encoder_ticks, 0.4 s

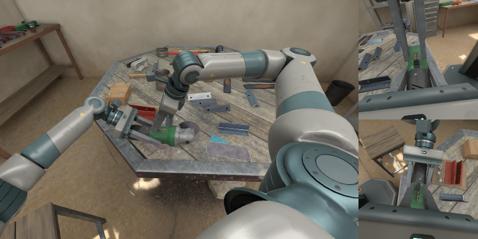R joints 85 67 -80 136 -99 71 24, 501 -243 172, 31 31 -90, 72 -70 0, 28. L joints 67 -1 -75 66 -60 76 -77, 496 -248 105, -60 -62 -51, -72 69 0, 60. Torso joints 611. Base. Head -39 44. Camera 121 -55 602, 56 -45 -70, -62 -78 0
3013,2813,1138,3600,927,2859,2326,28,2811,2039,1199,2804,1363,2910,1177,60,611,0,0,2048,1609,2547

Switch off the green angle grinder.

2999,2807,1131,3600,900,2848,2335,28,2809,2041,1204,2805,1370,2911,1173,50,612,0,0,2048,1610,2547
